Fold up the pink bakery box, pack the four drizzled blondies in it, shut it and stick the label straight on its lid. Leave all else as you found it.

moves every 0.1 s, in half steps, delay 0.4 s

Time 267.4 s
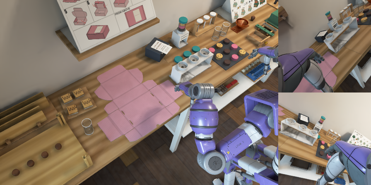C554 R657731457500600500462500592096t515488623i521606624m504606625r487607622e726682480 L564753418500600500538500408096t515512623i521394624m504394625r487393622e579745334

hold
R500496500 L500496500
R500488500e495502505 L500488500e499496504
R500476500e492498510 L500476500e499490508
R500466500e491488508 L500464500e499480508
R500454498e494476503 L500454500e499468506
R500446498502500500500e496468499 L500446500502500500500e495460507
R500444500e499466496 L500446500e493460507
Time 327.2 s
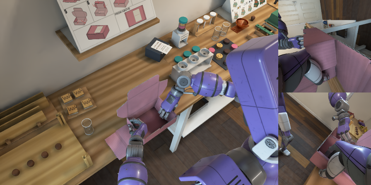C554 R545778409508599508430511430035t515528625i521578626m504577626r487572622e625722403 L496776390446544572418491444000t514465624i521453625m503454624r488454621e500729273

R502500504t500504500
R502500504i500499500
Rt500504500
R502500501t500504500i500499500
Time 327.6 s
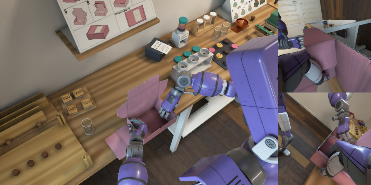C554 R546777410508599508430511430031t515533625i521579626m504577626r488572622e626722403 L496776390446544572418491444000t514465624i521453625m503454624r488454621e500729273

R502498501t500504500
Rt500504500
Rt500506497i500495499m500497499
R499500502t502521490i500486498m501492498r500496499
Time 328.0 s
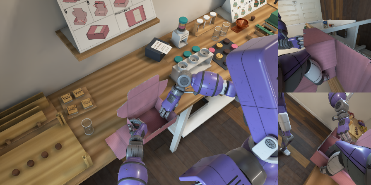C554 R546777410508599507430511430027t515537625i521579626m504577626r488573622e626722404 L496776391446544572418491444000t514465624i521453625m503454624r488454621e500729273

Rt505534481i500478495m501487496r500494498
Rt505536478i499476494m501486496r500493498
Rt505535479
Ri499479495m500489497
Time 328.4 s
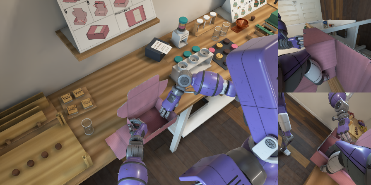C554 R546777410508599508430511430023t515540624i521579625m504577625r488573622e626722404 L496776391446544572418491444000t514465624i521453625m503454624r488454621e500729273

Rt505533481
Rt504527484i500484496m500494499r500500501
Rt504528484r500499501
R492500497499500502500t503524486i500486496m500495499r500500501
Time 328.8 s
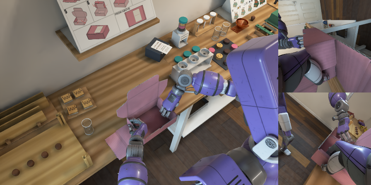C554 R547777411508599508430511430007t515548621i520570624m505569623r488567620e627721404 L496776391446543572418491444000t515465624i521453625m503454624r488455621e500729273

R492502497498500503500t503521488i500488497m500496499r500503501
R494506498495500506500t502520489i500489497m500497499
R496508499495500506500t502518491i499490498
R496508499497500508500t501517491i499491498
R497510498495500506500t501516492m500498499r500499499
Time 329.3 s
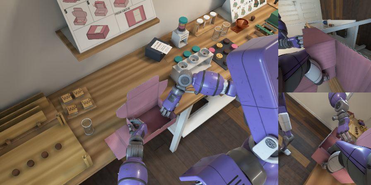C554 R547777411508599507429511430004t516549621i521569624m505567624r488566621e627721404 L496776390446543572418491443000t515465624i521453625m503454624r488455621e500729273

R498512499495500506500t501515492
R497516500495500506500t501514493i500491498
R497518500496500505500r500499500
R498520499496500505500t501513494i500491498
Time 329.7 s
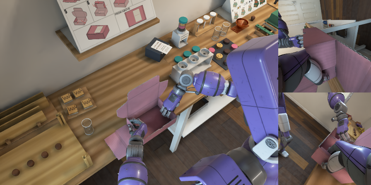C554 R547778411504600505429506430005t516549621i521569625m505568624r488569622e628722403 L496776390446543572418491443000t514465624i521453625m503454624r488455621e500729273

R498520499496500505500t500512494
R498518499
hold
hold
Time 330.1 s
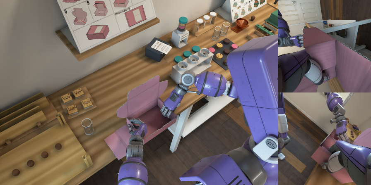C554 R547778411498600501429500430004t516550621i521569625m505568624r488568621e629723402 L496776390446543572418491443000t514465624i521453625m503454624r488455621e500729273

L499502502500500500500i496529482r500502499
hold
Rt500511495r500501500 L499502502
hold
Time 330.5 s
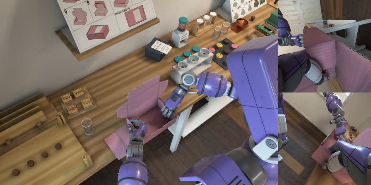C554 R547779411496600499429496430004t516550621i521569625m505568624r488567621e630724402 L496776390446543572418491443000t514465624i521453625m503454624r488455621e500729273

L499502502500500500500
hold
hold
Rr500499500
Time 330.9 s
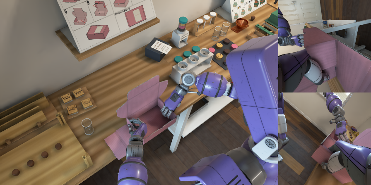C554 R547779411496600499429496430004t516550621i521569625m505568624r488567621e630724402 L496776390446544572418491443000t515465624i521453625m503454624r487455621e500729273

Rt500513494i500490497m500496499 Lt501468485i497524487m502506497r501501499
R498514499t500515493i500488497 Lt500487496i499509496m501502499
R501514498t500516493m500495499r500498500 Lt500501500i500499500m500499500r500499500
Ri499487497 Lt500501500
Rt500515493r500499500 Lt500501499i500497501m499498500r499498500
Ri499487496r500501500 L498500499497500498500t500500499i500496501m499497500r499497500
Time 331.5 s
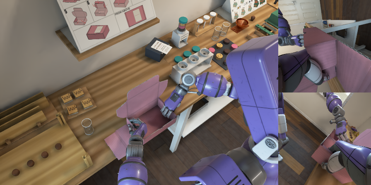C554 R547779411496600499429496430004t516550621i521569624m505568624r488568621e630724402 L496775391446544572418491443000t515465624i521453625m503454624r487455621e500729273

L498498496492500494500t500502499i500492501m499493500r499493500
L496492495489500492500t500508500i501480500m500487500r499484501
Rr500498500 L495482494487500488500t500514500i500473498m501482501r500484501
L491470488482498477500t500516501i500476499m501481501r501479501
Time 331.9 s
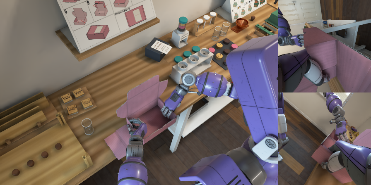C554 R547779411495600499429496430004t516550621i521570624m504568624r488567621e630724402 L496776391446544571418491443001t515469624i521453624m503453624r487454621e501729273

L489462484475498466500m501484501r501487500
Rt500514493m500494498r500501500 L486460479472496461500t500504500i500495501m501490500r501489500
L480458473470494457500t500498500
L468468456468492453500
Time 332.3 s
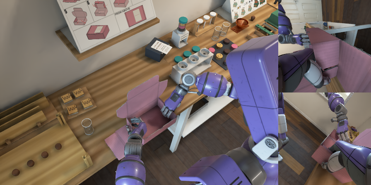C554 R547779411495600499429496430004t516550621i521570624m504568624r488568621e630724402 L495774389449552568418492444022t515476624i521438625m502440624r486440621e497726273

L456480439467488450500
Rt500513494r500498499 L453494422471484446500r500499500
L461506415475480444500t500499500
L485526411487478445500
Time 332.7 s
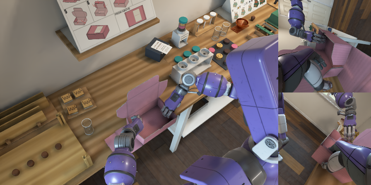C554 R547779411495600499429496430004t516550621i521570624m504568624r488568621e630724402 L493766384464576554419503442046t515485624i521424625m503424625r487425622e488715273

L510544410499476449500
L518548416503478457500
L514538438504484468500
L510522467502490481500
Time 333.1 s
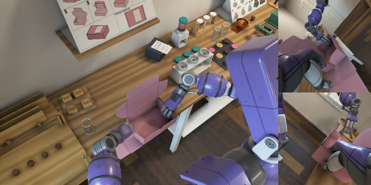C554 R547779411495600499429496430004t516550621i521569624m504568624r487567621e630724402 L485765367494594533430519431044t515483624i521424625m504424625r487423622e486708267

hold
L500502500
Rt499515494i500486497r500497500
L499504502501500498500
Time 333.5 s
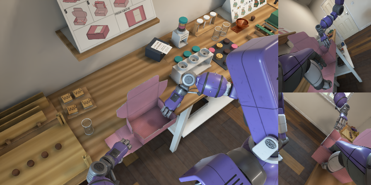C554 R547779411495600499429496430004t516550621i521569624m504568623r487567621e630724402 L489773350519592534451539422044t515483624i521424625m504424625r487423622e491709255

L493526500512492494500
L484552495521482488500
Rt500515492i500486496r500499499 L477558500524480488500
L476546512519484492500
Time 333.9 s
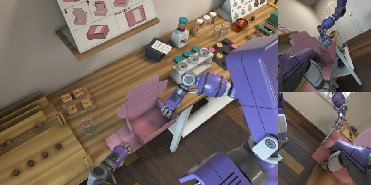C554 R547779411495600499429496430004t516550622i521569624m504568623r487566621e630724402 L490774349521591535453540421044t515483624i521424625m504424625r487423622e492709254

L480524527511490496500e522544531
Rm500495499r501497499 L482498537e504522531
L492468531
L501446518497500500500
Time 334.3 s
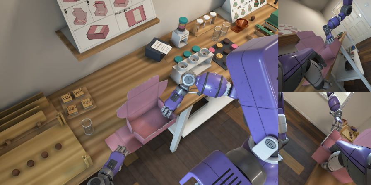C554 R547779411496600499429496430004t516549622i521569624m504568623r487566621e630724402 L486783349522584550465555424044t515483624i521424625m504424625r487423622e498719254

L512436514497502500500
L519430522496506502500
L526430529492510504500
L531434536489510504500
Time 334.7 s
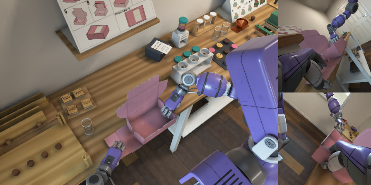C554 R547780411496600499429496430004t516549622i521569624m504567624r488566620e630724402 L483780356522582553468557424044t515483624i521424625m504424625r487423622e500724260

L536440542489512504500t501497500
L542446544492514504500e471472528
L545456547492514504500t501497500
Rt499518491i500489497m500498500r499500500 L547464548491516506500
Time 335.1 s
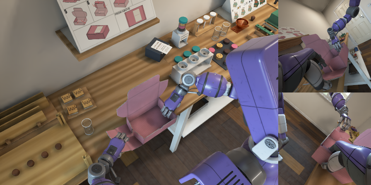C554 R547780411496600499429496430004t516549622i521568624m504567623r488565620e630724402 L488766360522585548463553423046t515485624i521424625m504424625r487423622e495716256

L553472553488518506500
L555482554490516507500
Rt500519491m500497499r500501501 L549490547491514506500t500496499
Rt499520491i499488497m500496499r501499500 L541496539495510504500
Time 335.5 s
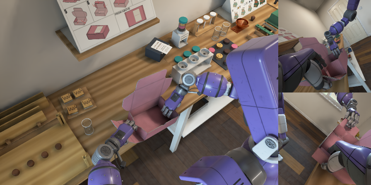C554 R548780411496600499429496430005t516547623i521567623m504565623r488564620e631724402 L497755369524589539454546424045t515484624i521424625m504424625r487423622e489710262

L533500530
R500512497500498497500 L528504523
L515502514500500500500
L505500504t500495500
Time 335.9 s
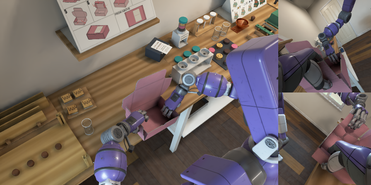C554 R548780411496600499429496430005t516547623i522567623m504566623r487565621e631724402 L508751379523593530443538427044t516483624i521424625m504424625r487423622e486711274

L486486485502496497500e494486478
L464468465506490495500t501492500e491474448
Rm500497499r500498500 L436468442510486493500e496468422
L417478425512484491500t501497500e503468412
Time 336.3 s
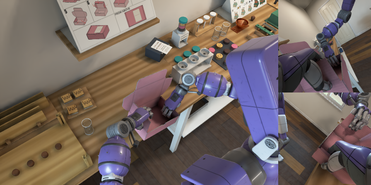C554 R548779411496600499429496430005t516547623i521567624m504566623r488564620e630724402 L512751382523593529442537427047t514486624i521424625m504424625r487423622e486712279

L406494419512484491500e511470416
L401508418513484492500t500501500e515476426
L405526423513486492500t500503500e519492444
L411546428514486491500
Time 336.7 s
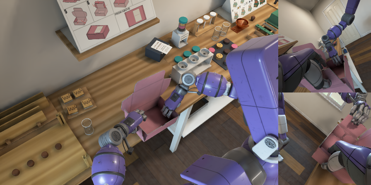C554 R547779411496600499429496430004t515548623i521567624m504566624r488564621e630724402 L503745373524590536449543425041t515480624i521424625m504424625r487423622e485707269

Rt500517492 L423572442517488490500t500503500e533554490
L441592455519490492500e544588515
L471590478515492494500e541586529
L492578494509494494500
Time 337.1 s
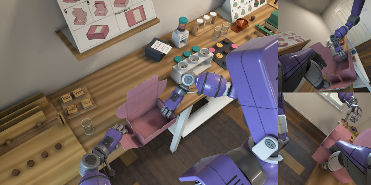C554 R547780411496600499429496429004t515549622i521568624m503567624r488565621e630724402 L483748356524585547461553425042t515481624i521424625m504424625r487423622e488703254

L502548504504496498500
Rr500495498
L502504501
hold
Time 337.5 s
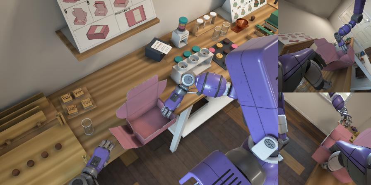C554 R547780411496600499429496429004t515549622i521568624m503567624r488565621e630724402 L472765349525576559470565430044t515483624i521424625m504424625r487423622e496717255

hold
hold
L518514516504500498500
Rm501495499r501494498 L539522532505502496500
L549500537504502498500
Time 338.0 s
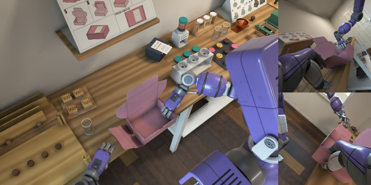C554 R547780411496600499429496429004t515549622i521569624m503567624r487565621e630724402 L473769349525576561471565430044t515483624i521424625m504424625r487423622e498721257

L548468539503502500500
L547456541504506498500e495490496
L546456545505514496500e488492513
L548460549504518498500
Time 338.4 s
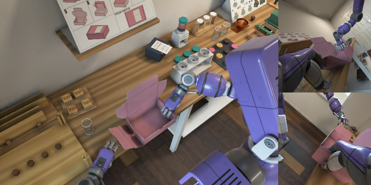C554 R547780411496600499429496429004t515549622i521568624m504567624r488565621e630724402 L477771352526574562471567432044t515483624i521424625m504424625r487423622e500724259

L553470550501520498500
L554480551500522500500
L554494551496522502500
L551506549490522507500
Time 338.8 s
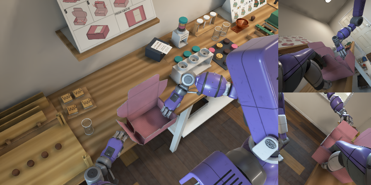C554 R547780411496600499429496429004t515549623i521568624m504567624r488565621e630724402 L488762362532572562467570436044t515483624i521424625m504424625r487423622e500723259

L541516541484520511500i501499501
L530524530480514517500
L516526519476508522500i501496501e478478526
Rt501517492m500496499r500493497 L506524515475506524500e474472525
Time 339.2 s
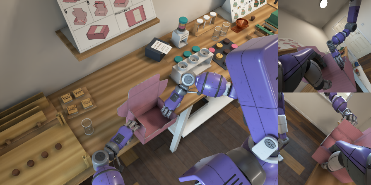C554 R547780411496600499429496429004t515549623i521568624m504567624r488565621e630724402 L500759372540573555457568441043t515483624i521425625m504424625r487423622e498725268

L505522514474506525500i500497500
L506520512474508525500
L507514510474508525500
L507512510474508525500i500501500
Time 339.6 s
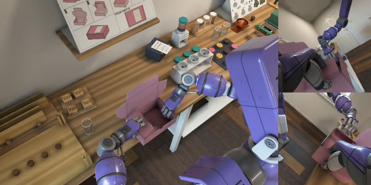C554 R547780411496600499429496429004t515549623i521568624m504567624r488565621e630724402 L505764378534585539443552436044t515483624i522424626m504424625r487423622e494723276

L507510508474508525500i500502500m500499501
L507510508475508526500
L507510508475508526500m501499501
L505512506475508526500
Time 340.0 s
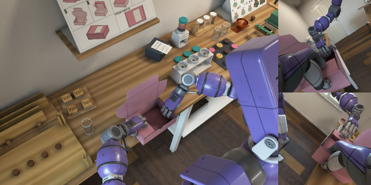C554 R547780411496600499429496429004t515549623i521568624m504567624r488565620e630724402 L506768379519596520432528432045t515483624i521422626m504424625r487423622e489718283

L505514504475506526500
L503514502474506528500
L502516501477506528500
L492524497489510514500
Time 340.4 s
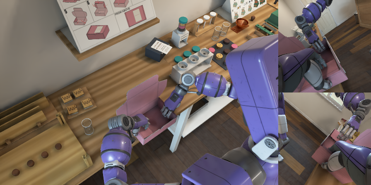C554 R547780411496600499429496429004t515549623i521568624m504567624r488565620e630724402 L507770380501600502425502433044t515483624i521424626m504424625r487423622e487714291

L486532489500516500500
L486528489504516491500
L490518493507512488500m499500501
L496512495510510487500
